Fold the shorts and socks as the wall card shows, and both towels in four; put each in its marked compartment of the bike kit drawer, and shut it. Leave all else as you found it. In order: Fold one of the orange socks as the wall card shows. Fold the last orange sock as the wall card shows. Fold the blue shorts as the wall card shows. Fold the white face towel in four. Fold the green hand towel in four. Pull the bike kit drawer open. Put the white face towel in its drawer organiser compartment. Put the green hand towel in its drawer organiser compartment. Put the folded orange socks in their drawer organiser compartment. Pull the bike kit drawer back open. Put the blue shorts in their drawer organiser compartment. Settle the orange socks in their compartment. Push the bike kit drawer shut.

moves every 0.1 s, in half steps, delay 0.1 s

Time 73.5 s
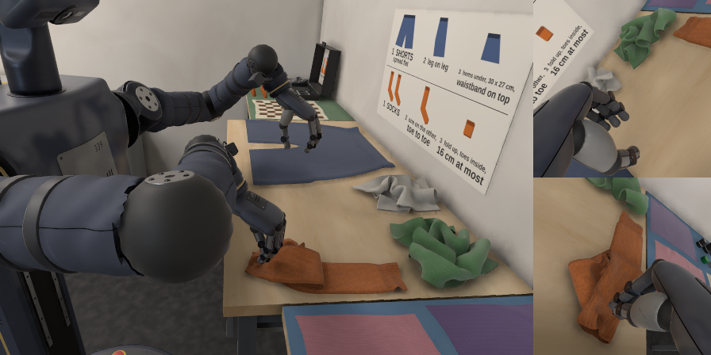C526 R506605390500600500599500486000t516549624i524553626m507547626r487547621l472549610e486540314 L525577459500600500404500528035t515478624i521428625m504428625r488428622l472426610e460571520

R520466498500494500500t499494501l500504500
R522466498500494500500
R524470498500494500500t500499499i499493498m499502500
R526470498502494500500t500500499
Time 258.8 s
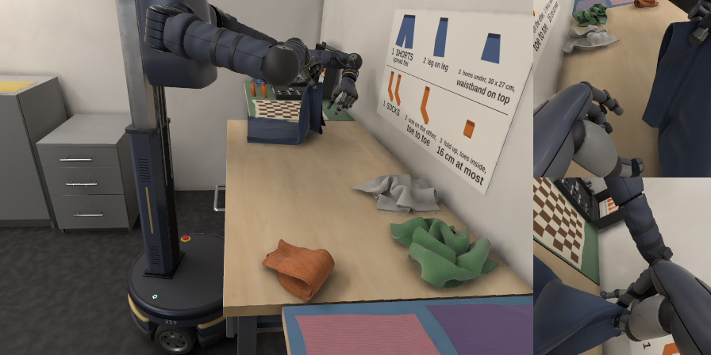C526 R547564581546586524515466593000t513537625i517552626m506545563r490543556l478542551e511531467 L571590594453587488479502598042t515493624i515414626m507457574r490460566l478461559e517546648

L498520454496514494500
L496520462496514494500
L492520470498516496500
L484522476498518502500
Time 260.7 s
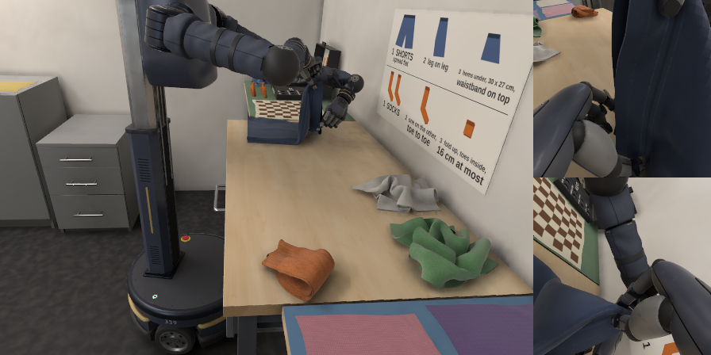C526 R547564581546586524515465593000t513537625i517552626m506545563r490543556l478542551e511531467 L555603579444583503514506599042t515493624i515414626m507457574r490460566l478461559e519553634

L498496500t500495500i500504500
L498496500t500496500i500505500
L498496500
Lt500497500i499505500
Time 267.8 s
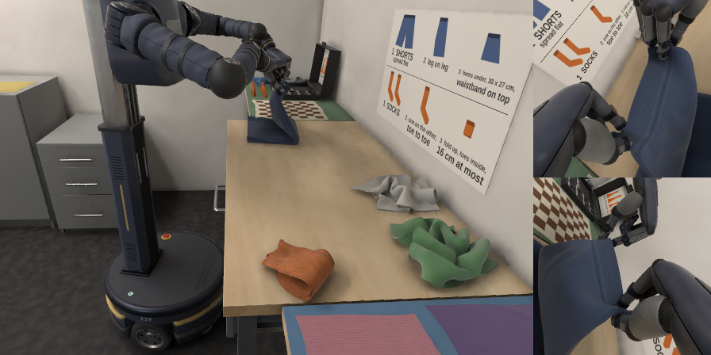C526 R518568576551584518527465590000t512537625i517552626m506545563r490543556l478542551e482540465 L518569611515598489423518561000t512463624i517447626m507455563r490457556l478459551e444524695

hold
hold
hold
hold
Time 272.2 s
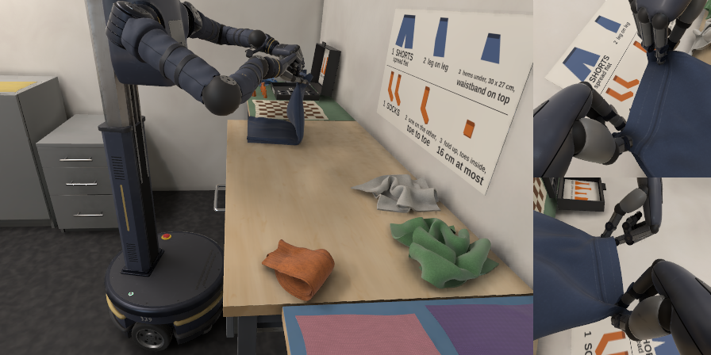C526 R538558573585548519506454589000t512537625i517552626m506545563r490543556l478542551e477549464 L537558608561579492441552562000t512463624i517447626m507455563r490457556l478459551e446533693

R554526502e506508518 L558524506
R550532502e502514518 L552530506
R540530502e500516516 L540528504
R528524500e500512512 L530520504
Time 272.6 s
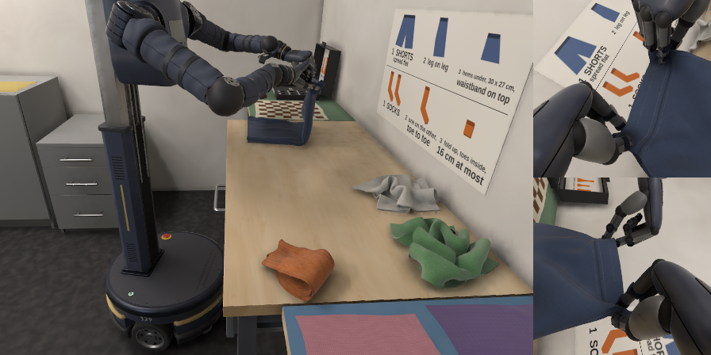C526 R549565574585549519506454589000t512537625i517552626m506545563r490543556l478542551e479551468 L549564608561579492441551562000t512463624i517447626m507455563r490457556l478459551e452540689

R516512498e500508506 L516510504
Re500502502
R500498498
R500498498
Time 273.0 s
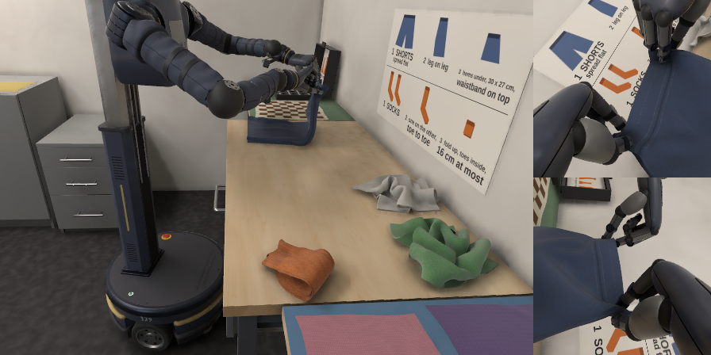C526 R552568574585548519506454589000t512537625i517552626m506545563r490543556l478542551e478553469 L552566609561579492441551562000t512463624i517447626m507455563r490457556l478459551e454543687

hold
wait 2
R506510498500500498500 L502506500500502496500
R512524496500500496500 L504520500500502494500
R512534496500502496500 L504532500502500492500
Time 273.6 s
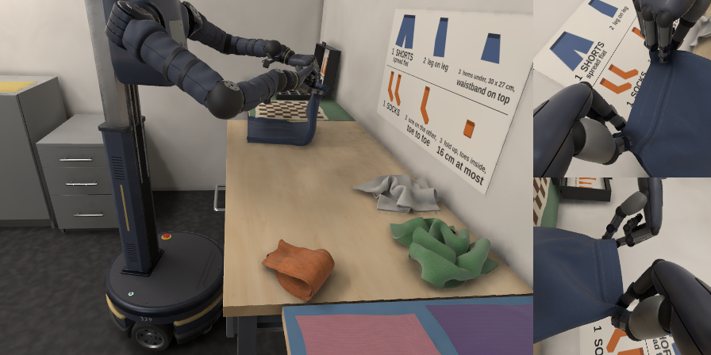C526 R552569574586548519506454589000t512537625i517552626m506545563r490543556l478542551e478554470 L552567608562578492442552562000t512463624i517447626m507455563r490457556l478459551e454543687

R506538496500502494500 L498536498502500490500
R488534496 L484530498502500490500
R470524494502500496500 L466522498500500490500
R454516492502500496500 L448518496500500490500
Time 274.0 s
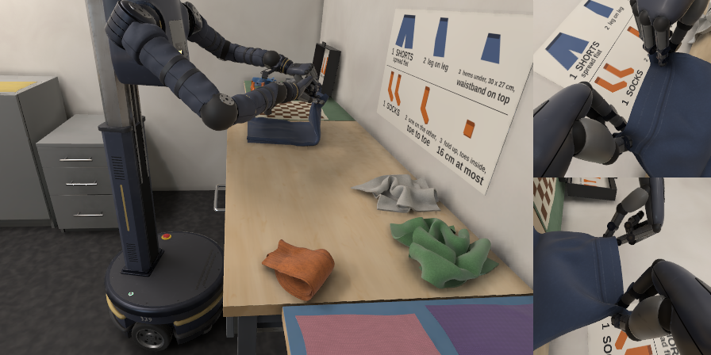C526 R552577574587545519504454589000t512537625i517552626m506545563r490543556l478542551e473562472 L551575608566575493445555563000t512463624i517447626m507455563r490457556l478459551e451550685

R446514492500502496500e466528484 L438516494502500492500
R446514492500502496500e466526484 L440516496502500492500
R448518492500500496500e462528486 L444520496502500492500
R452518494500500496500e460530490 L446522494502500492500
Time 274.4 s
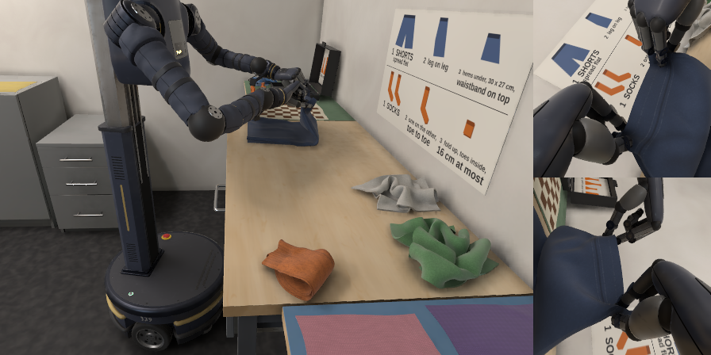C526 R541581573588542520503453588000t512537625i517552626m506545563r490543556l478542551e465570469 L539579607571570493448558563000t512463624i517447626m507455563r490457556l478459551e439556685

R456518492500502496500e460528492 L448520494500502492500
R456520492500502496500 L450520494500502492500
R456520494500502496500 L450522494502500494500
R456520494500500496500 L450524496502500494500
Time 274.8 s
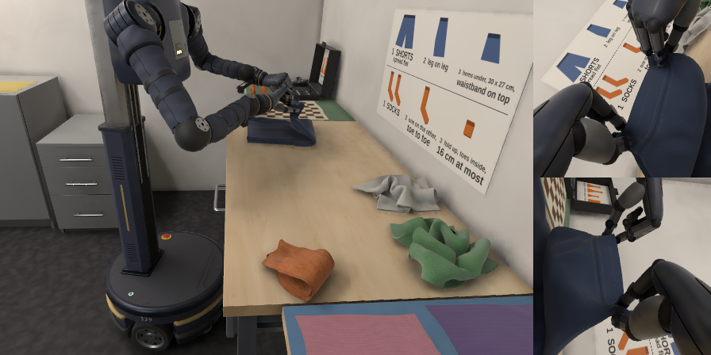C526 R529586572590540520502453588000t512537625i517552626m506545563r490543556l478542551e454578467 L526584605575566493452561563000t512463624i517447626m507455563r490457556l478459551e422564682

R456520492500500496500 L452524496500500492500
R458522492500502496500 L452524494500500494500
R458522494500502496500 L452526494502500494500
R460524494500500496500 L452528494
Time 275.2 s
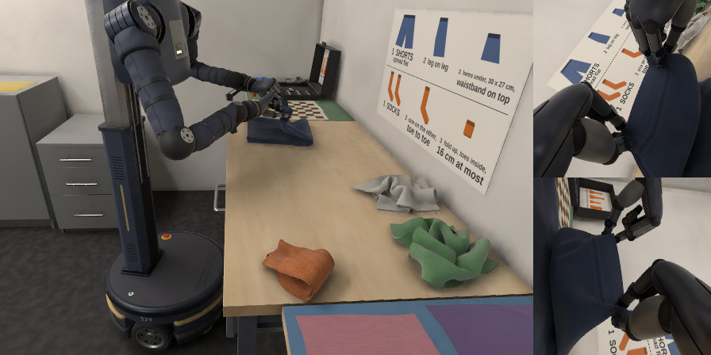C526 R521590571591538520500453588000t512537625i517552626m506545563r490543556l478542551e445582466 L517589605577563493455563563000t512463624i517447626m507455563r490457556l478459551e409569677

R460524492500500496500e448520498 L454528496500500496500
R462524492e450518500 L458526496500500496500
R468520494500502498500e452516502 L462526496500500496500
R476516494500502498500e462512504 L472520496
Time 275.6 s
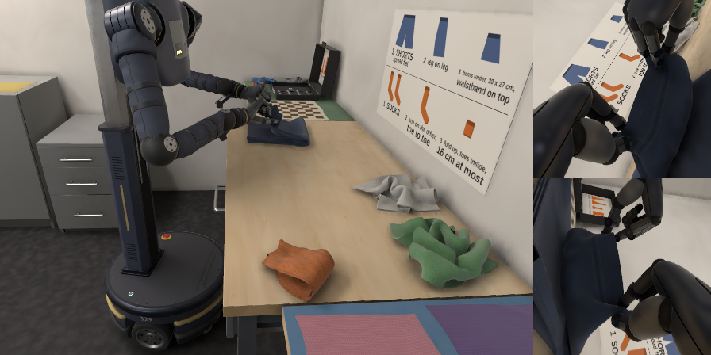C526 R511596570591535520499453588000t512537625i517552626m506545563r490543556l478542551e434587466 L507595604579560493456564563000t512463624i517447626m507455563r490457556l478459551e393573666

R484510496e472508502 L482514498500500498500
R494506496e486504502 L492508500
R502500498e496500500
Re502500500 L500500500
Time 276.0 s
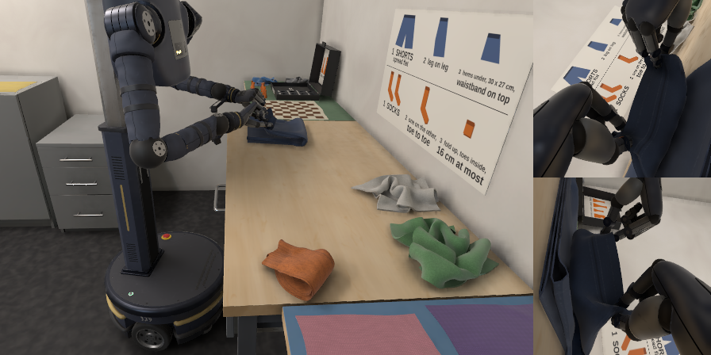C526 R507599570592535520499453588000t512537625i517552626m506545563r490543556l478542551e427589467 L502598603580559494457565563000t512463624i517447626m507455563r490457556l478459551e384574658

hold
hold
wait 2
R500502496502500496500e488504504 L496504500500500496500
R494506496502500494500e470510510 L490508498500500494500
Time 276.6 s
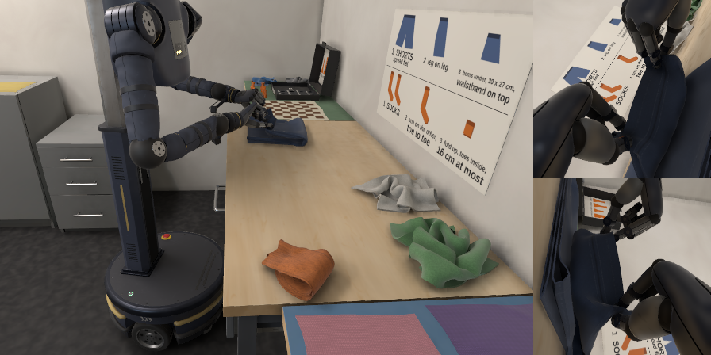C526 R507599570592535520499453588000t512537625i517552626m506545563r490543556l478542551e427589467 L502598603580559494457565563000t512463624i517447626m507455563r490457556l478459551e384574658

R486512496500502492500e454514518 L482512498500500494500
R482516496500502488500e454512516 L476516498502502490500
R482518496502502488500e476504504 L474520498502502490500
R482520496502502490500e502494488 L474520498500500490500
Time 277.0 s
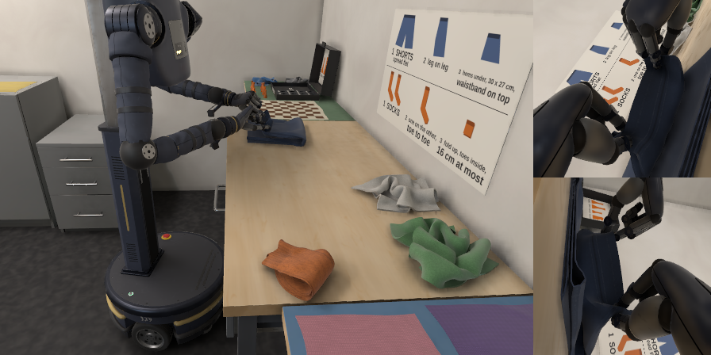C526 R504601570594529520496453588000t512537625i517552626m506545563r490543556l478542551e419591470 L499601603583555494461566564000t512463624i517447626m507455563r490457556l478459551e376575647

R484516496500502490500e516492484 L478518498500500490500
R486514496500500490500e516492486 L482514498500500490500e480502440
R490510496502500492500e512494492 L484512500
R494506496502500494500 L488508500500500496500
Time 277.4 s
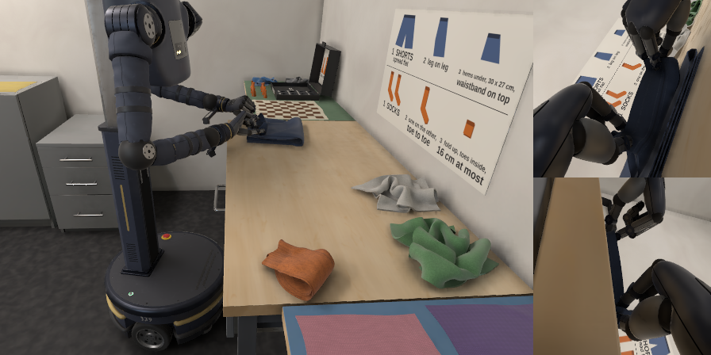C526 R499605569595522520492453588000t512537625i517552626m506545563r490543556l478542551e420590468 L494605602587549494466569564000t512462624i517447626m507455563r490457556l478459551e369576632

R498502498
L500500500
hold
hold
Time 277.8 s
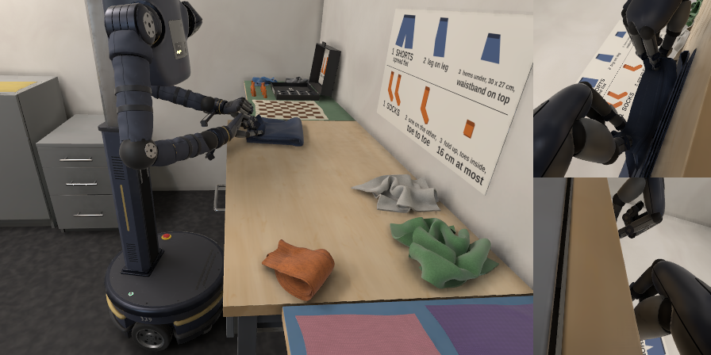C526 R498606569596519521491453588000t512537625i517552626m506545563r490543556l478542551e421589467 L492606602588548494466569564000t512462624i517447626m507455563r490457556l478459551e368575628

hold
R504492496t506530487i506469484
R502486496t505517493i503484492m500499503r500498502l501499502
Rt503496499i499506499m500498507r500499504l501499503
Rt503484500i498518500m500499507r500498509l500499505
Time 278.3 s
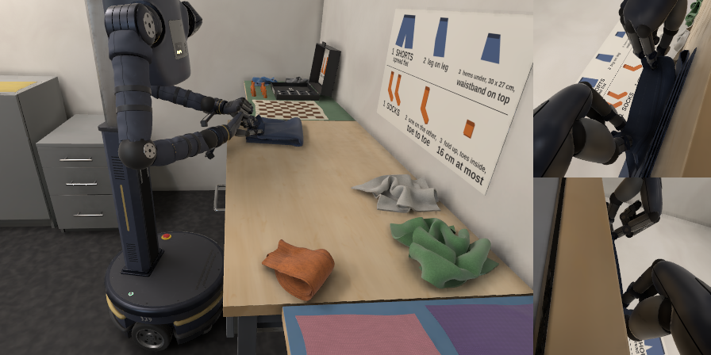C526 R498605569596519521491453588000t513537624i518554626m506544564r490542557l478541552e420589466 L492606602588548494466569564000t512462624i517447626m507455563r490457556l478459551e368575628

Rt502482500i497520499m500500506l500499504
Rt502483500i498519499m500500502r500499505
Rt500494500i499509499m500500502r500500502l500500502
Rt500499500i500501500m500500502l500500502 L502498500
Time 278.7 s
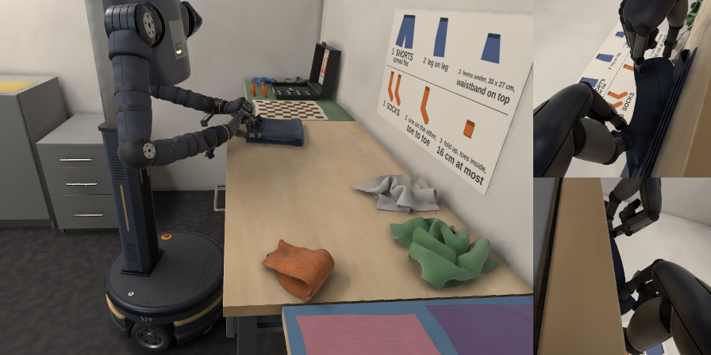C526 R498605569596519520491453588026t515519624i515575625m506543571r490540565l478540556e420589466 L492606603588548494467569564000t512462624i517447626m507455563r490457556l478459551e368575629

R500498502t499502500i500497500m500500503r500500501
R500498502t500502500
Ri500498500l501500501
hold
hold
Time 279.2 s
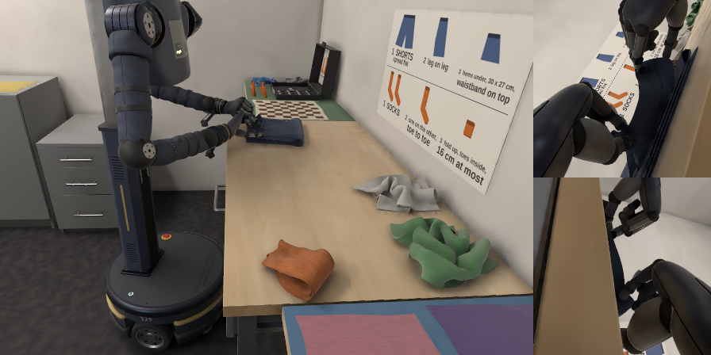C526 R498604569596519520491452588023t515520624i515573625m506543574r490540566l479540559e420590467 L492606603588548494467569564000t512462624i517447626m507455563r490457556l478459551e368575629

Rl500499501
R494498498t500505500i500495500m500501499r500500499l500499500
R480494492t501508499i501492499m500500497r500500497l500500497
R466490484t500499500i500501500m500500501r500499500l501500500
R458486478r500500501l500500501
R460482474500502508500
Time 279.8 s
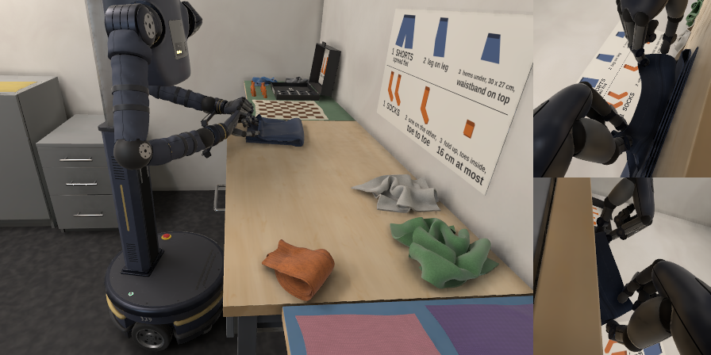C526 R494603567596519520491452588015t516525624i516568625m506543572r490540564l479539557e417589464 L492606603588548494467569564000t512462624i517447626m507455563r490457556l478459551e368575629

R472480474498502522500t500498500l500500501
R482476476498502528500e430496499
R488476480498500524500e464492490
R492478484498498520500e512484472
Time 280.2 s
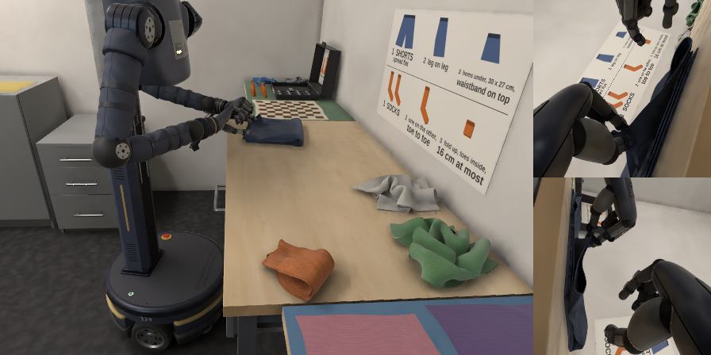C526 R487600562593532519499452588023t515520624i515573625m506543575r490540566l479539559e404587461 L492606603588547494467569564000t512462624i517447626m507455563r490457556l478459551e368575629

R496480484498498522500
R498480480498500526500
R496478480498500528500
R496480484498500524500
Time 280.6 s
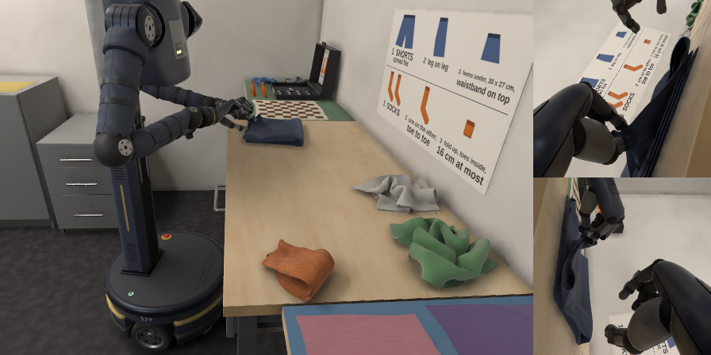C526 R486595558586548519506454588023t515520624i515573625m506543575r490540566l479539559e412582453 L492606602588548494467569564000t512462624i517447626m507455563r490457556l478459551e368575629

R498486488498500516500
R500494494500500508500
hold
hold
